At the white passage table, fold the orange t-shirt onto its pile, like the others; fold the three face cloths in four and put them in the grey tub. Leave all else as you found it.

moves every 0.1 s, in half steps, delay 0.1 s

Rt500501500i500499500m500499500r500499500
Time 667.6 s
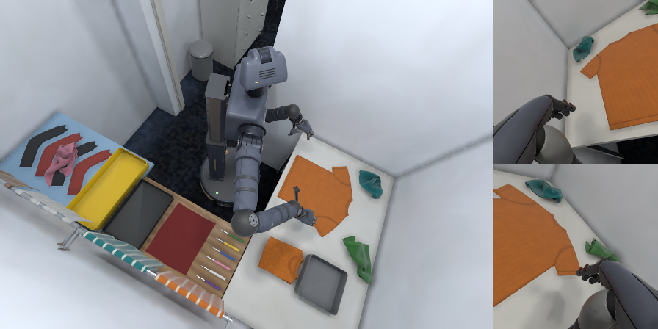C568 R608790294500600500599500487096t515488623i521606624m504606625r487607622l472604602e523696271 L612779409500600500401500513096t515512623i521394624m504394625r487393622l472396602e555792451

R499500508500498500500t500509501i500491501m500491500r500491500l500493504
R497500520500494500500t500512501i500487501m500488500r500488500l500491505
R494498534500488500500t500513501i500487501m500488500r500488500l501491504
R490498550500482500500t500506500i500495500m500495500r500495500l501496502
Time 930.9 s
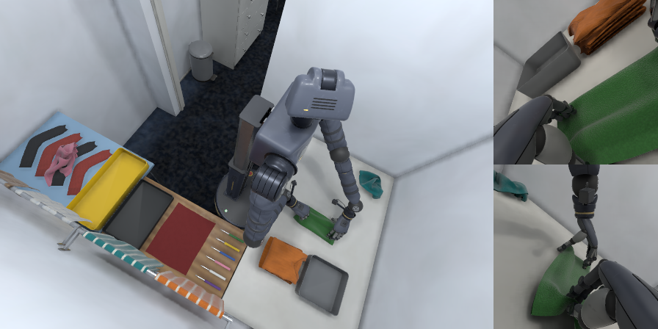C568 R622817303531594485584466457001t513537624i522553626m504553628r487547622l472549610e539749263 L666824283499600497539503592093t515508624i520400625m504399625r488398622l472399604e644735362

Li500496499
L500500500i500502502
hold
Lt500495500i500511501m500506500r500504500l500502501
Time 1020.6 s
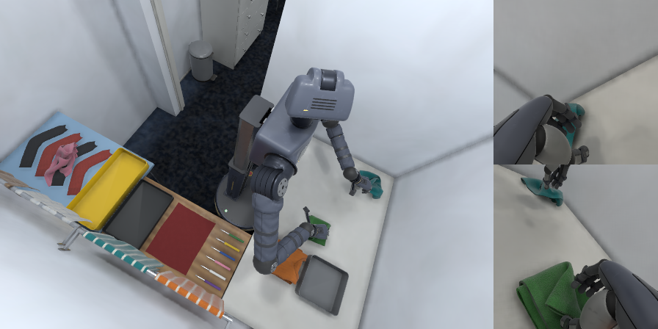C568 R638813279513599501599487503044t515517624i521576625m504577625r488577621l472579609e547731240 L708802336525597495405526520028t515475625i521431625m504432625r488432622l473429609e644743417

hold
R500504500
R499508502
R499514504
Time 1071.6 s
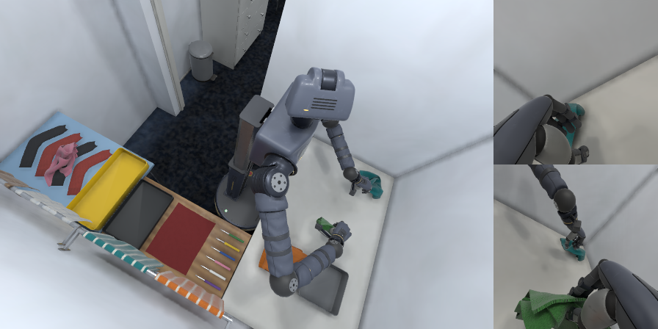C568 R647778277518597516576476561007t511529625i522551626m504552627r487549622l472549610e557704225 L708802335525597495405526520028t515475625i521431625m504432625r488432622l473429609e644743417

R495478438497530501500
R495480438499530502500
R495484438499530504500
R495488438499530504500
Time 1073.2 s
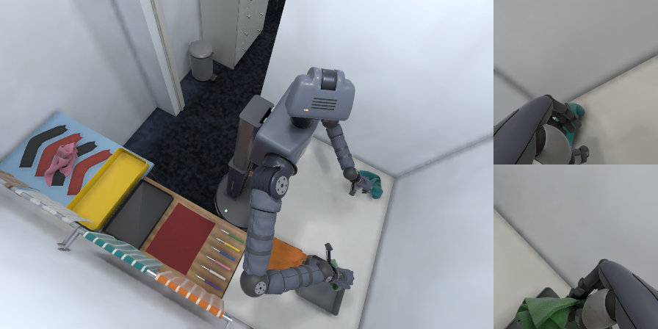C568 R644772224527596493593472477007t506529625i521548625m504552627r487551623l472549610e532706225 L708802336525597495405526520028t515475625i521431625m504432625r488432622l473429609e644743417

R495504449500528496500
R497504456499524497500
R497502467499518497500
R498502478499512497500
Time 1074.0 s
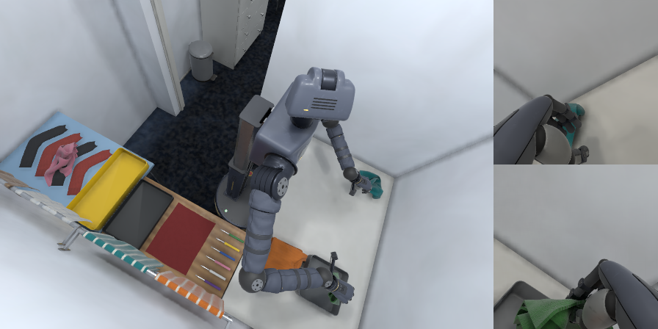C568 R643773211527595486585469457006t504529624i521547625m504552627r487552623l472549610e532711227 L708802336525597495405526520028t515475625i521431625m504432625r488432622l473429609e644743417

hold
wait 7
R504502500
R510506497
R514512492
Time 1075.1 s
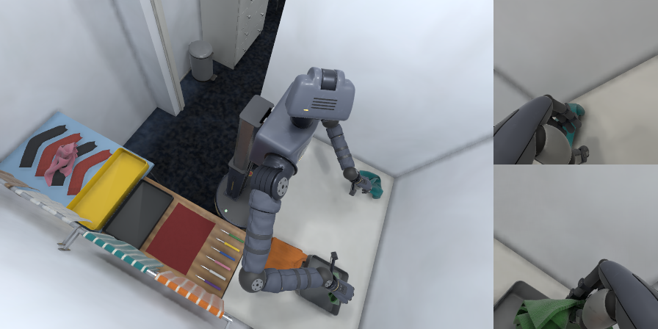C568 R643773211527595486585469456006t504529624i521547625m504552627r487552623l472549610e532712228 L708802335525597495405526520028t515475625i521431625m504432625r488432622l473429609e644743417

R519518490e522506499
R521522489
R524524487
R524526487
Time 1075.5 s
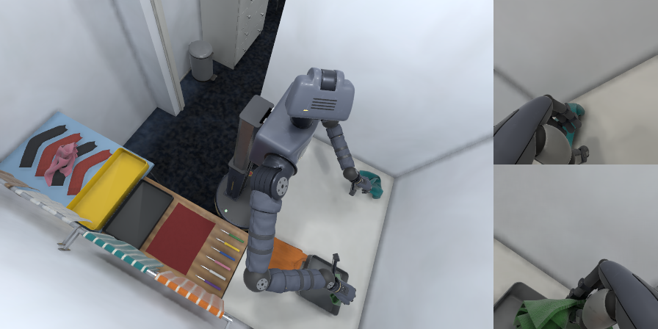C568 R647777209527595486585469457006t504529624i521547625m504552627r487552623l472549610e537713228 L708802336525597495405526520028t515475625i521431625m504432625r488432622l473429609e644743417

R523528489
R518530492
R515532493
R511536493
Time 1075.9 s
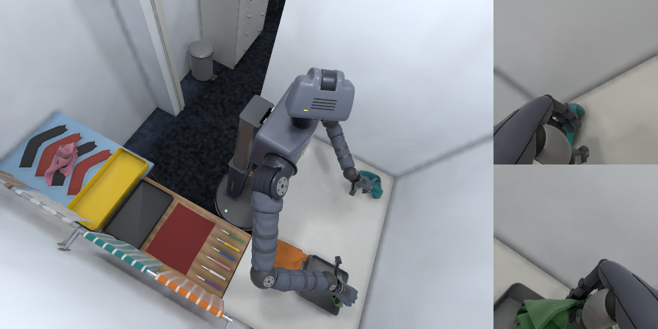C568 R652784206527595486585469457006t504529624i521547625m504552627r487552623l472549610e543717230 L708802336525597495405526520028t515475625i521431625m504432625r488432622l473429609e644743417

R508536496
R506536496
R503536497
R499536502
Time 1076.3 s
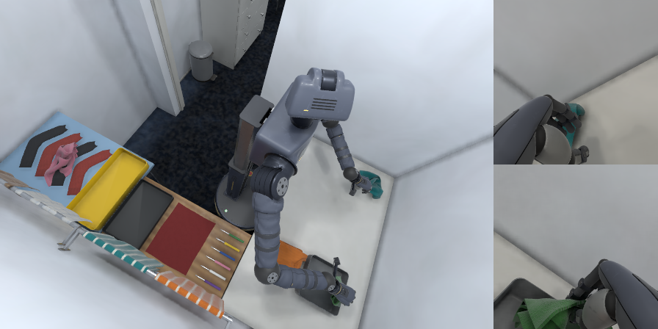C568 R654792205527595486585469456006t504529624i521547625m504552627r487552623l472549610e547722233 L708802336525597495405526520028t515475625i521431625m504432625r488432622l473429609e644743417

R494532504501500503500
R482524508502500505500
R474516514502502505500
R466516517502502505500
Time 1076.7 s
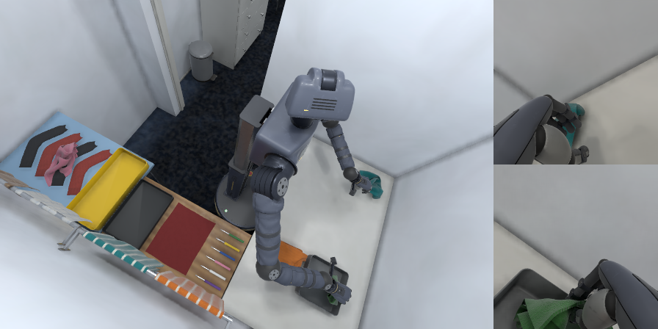C568 R653799206526596487585471457006t504529624i521547625m504552627r487552623l472549610e548725235 L708802336525597495405526520028t515475625i521431625m504432625r488432622l473429609e644743417

R468512516502500505500
R469514514502500505500
R470516517504500506500
R471518515504500506500
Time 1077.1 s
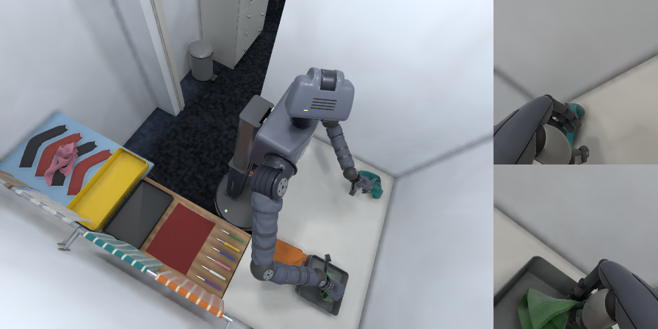C568 R645802210522597489586476456006t504529624i521547625m504552627r487552623l472549610e543725235 L708802336525597495405526520028t515475625i521431625m504432625r488432622l473429609e644743417

R471520515504500506500
R471520515504500508500
R474520514504500508500
R475524514505500508500
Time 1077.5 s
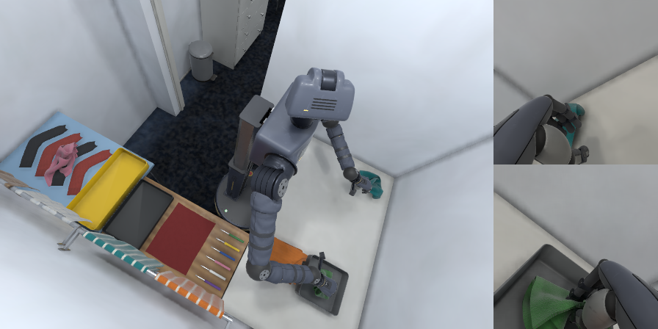C568 R639806213517598492587481455006t505528624i521547625m504552627r487551623l472549610e539725235 L708802336525597495405526520028t515475625i521431625m504432625r488432622l473429609e644743417

R478526513505502510500e501494496
R481524510503502510500e505496498
R486522508504500508500r502491496
R492518505504500506500
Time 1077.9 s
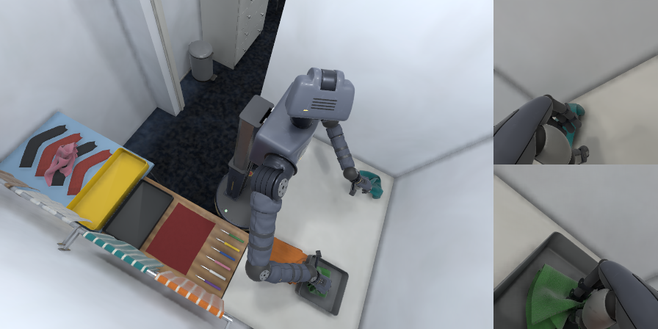C568 R633812216511599494588488454006t505528625i521547624m504552627r487551623l472549610e539724234 L708802336525597495405526520028t515475625i521431625m504432625r488432622l473429609e644743417

R495512502
R497508501501500503500
hold
hold
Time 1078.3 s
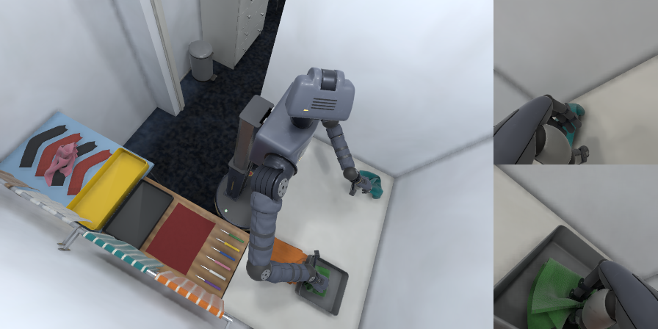C568 R632815217508600496589491455006t505528625i521546624m504552627r487551623l472549610e540725235 L708802336525597495405526520028t515475625i521431625m504432625r488432622l473429609e644743417

hold
R502500501500500500500t515549476i497480489m501485492r501495497l500502500
R503500499t512529490i499499498m500501497r500507499l498509501
R503502497t510501499i500520501m500516499r500515500l499521501
R503502497t510489500i500526501m499519499r500518499l500522500
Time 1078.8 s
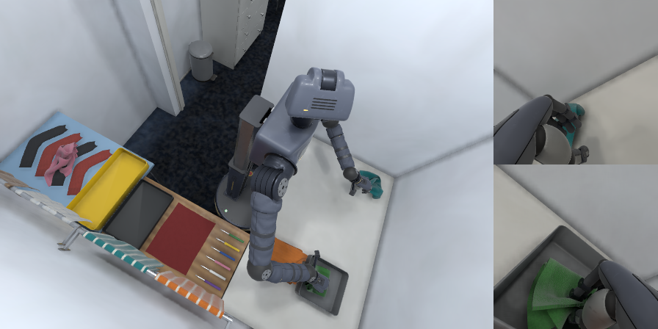C568 R632815216508600496589491455007t505529624i521548625m505553627r487554623l472553610e540725235 L708802336525597495405526520028t515475625i521431625m504432625r488432622l473429609e644743417

R504500500t510485500i500524499m500517498r501514498
R504500500t505486500i500515499m500512499r500511499l501508499
R505502498t501496500i500504500m500505500r500506500l501505499
Rt499501500i500498500m500500501
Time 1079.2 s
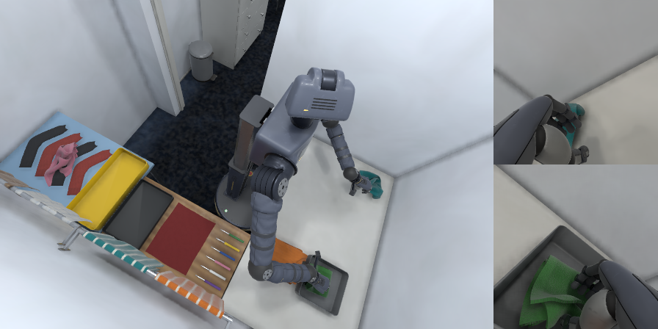C568 R633816216508600496589491455044t516517624i521577625m504575625r488573621l472575610e541725235 L708802335525597495405526520028t515475625i521431625m504432625r488432622l473429609e644743417

Rm500498500
R500500500
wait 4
R500494500
R500486500
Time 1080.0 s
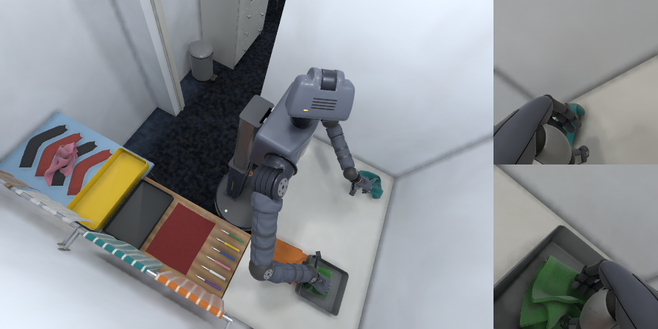C568 R634816216508600496589491455042t515518624i521576625m504575625r488576622l472578609e542725235 L708802336525597495405526520028t515475625i521431625m504432625r488432622l473429609e644743417

R500474500
R497468501
R496462500
R495456502
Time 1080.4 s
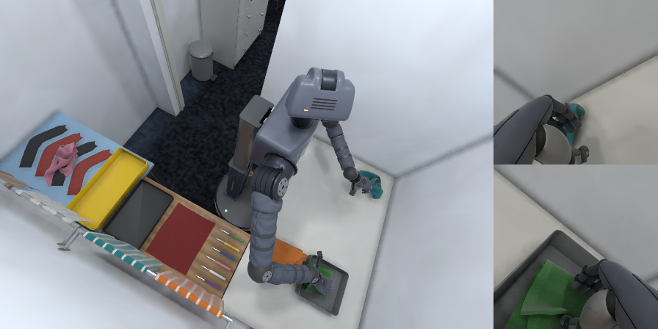C568 R634811216508600496589491455042t515518624i521575625m504575625r488576622l472578609e540722233 L708802336525597495405526520028t515475625i521431625m504432625r488432622l473429609e644743417

R497454503
R496454505
R495456509
R493458512
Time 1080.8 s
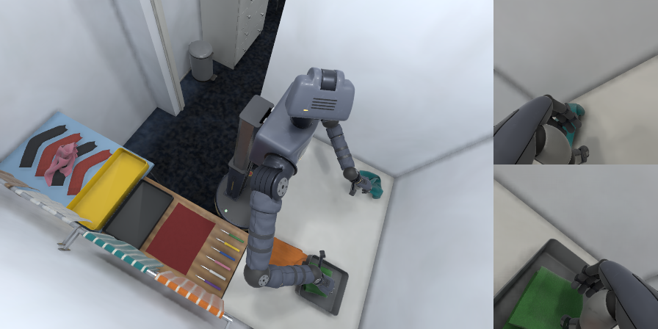C568 R633801216508600496589491455042t515518624i521575625m504575625r488576622l472578609e536717230 L708802336525597495405526520028t515475625i521431625m504432625r488432622l473429609e644743417

R493462512
R493468512e488480491
R496478511e492484493
R497486509e495490496
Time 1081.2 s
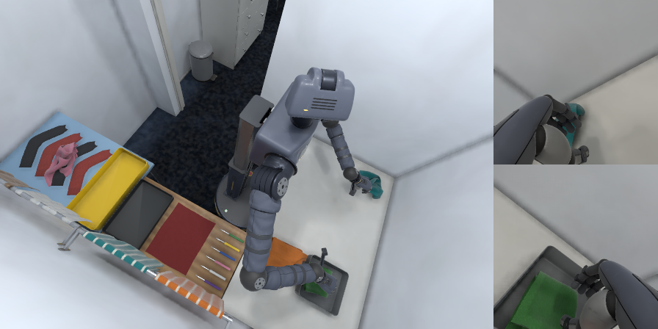C568 R631793219508600496589491454042t515518624i521575625m504575625r488576622l472578609e532713228 L708802336525597495405526520028t515475625i521431625m504432625r488432622l473429609e644743417

R499492504
hold
hold
hold
